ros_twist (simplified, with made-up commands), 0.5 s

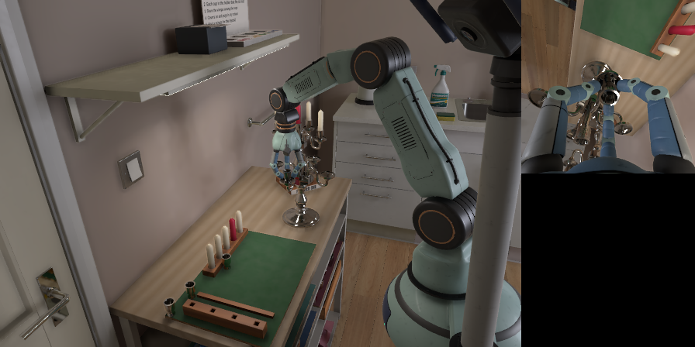R 454 -244 237, -1 -3 -100, 98 -18 0, 31, tips 0 -22 146, 21 12 146, -21 13 146. Base. Camera 82 816 775, 37 -82 -43, -92 -39 -4

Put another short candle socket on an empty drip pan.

twist: {linear: {x: 0.000, y: 0.000, z: 0.026}, angular: {x: 0.00, y: 0.00, z: 0.00}}
gripper: {position: 0.046}
thumb: {thumb_x: 0.000, thumb_y: -0.010, thumb_z: 0.000}
index: {index_x: 0.006, index_y: 0.004, index_z: 0.000}
middle: {middle_x: -0.005, middle_y: 0.002, middle_z: 0.000}
cmd_vel: {linear: {x: 0.000, y: 0.000}, angular: {z: 0.000}}
